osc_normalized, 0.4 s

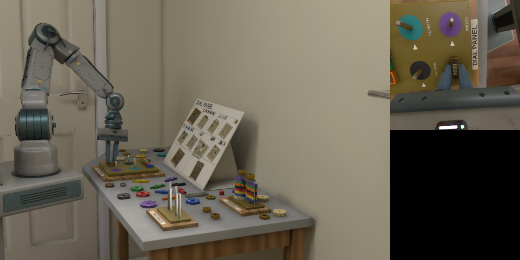R 371 14 46, -17 -11 -98, -93 35 13, 15. Base. Camera -708 -1624 513, 67 72 -18, 74 -68 1

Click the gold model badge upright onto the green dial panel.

[0.003, 0.008, -0.008, 0.014, -0.143, 0.001, 1.00, 0.000, 0.000, 0.000]
